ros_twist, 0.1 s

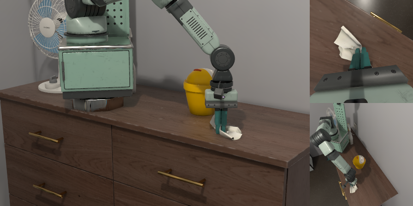R 388 371 14, 3 0 -100, -14 -99 0, 6. Camera 1851 2 511, -96 11 -27, 12 99 -1

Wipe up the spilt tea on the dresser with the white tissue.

twist: {linear: {x: 0.032, y: 0.156, z: 0.000}, angular: {x: 0.00, y: 0.00, z: 0.00}}
gripper: {position: 0.002}
